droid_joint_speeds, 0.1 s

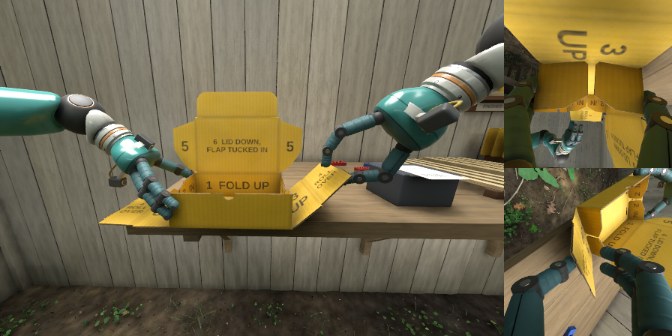R joints 64 79 -38 123 92 -50 -17, 486 -132 102, 29 64 -71, 19 69 70, 29, tips 0 -23 145, 12 23 147, -12 23 147. L joints 62 69 -40 97 119 -61 -153, 510 161 44, 2 -77 -64, 100 3 0, 126, tips 0 77 144, 12 -70 148, -12 -72 147. Torso joints 412. Base. Head 3 14. Camera 193 5 172, 97 5 -24, 5 -100 0

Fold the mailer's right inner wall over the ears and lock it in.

[-0.22, 0.42, 0.34, -0.36, 1.07, -0.36, -1.42, 0.88, 0.000, 0.051, -0.010, 0.000, -0.041, -0.010, 0.000, -0.041, -0.010, 0.03, 0.04, 0.03, 0.01, 0.02, -0.03, 0.00, 0.08, 0.000, 0.000, 0.000, 0.000, 0.000, 0.000, 0.000, 0.000, 0.000, -0.014, 0.000, 0.000, 0.00, 0.00, 0.00]
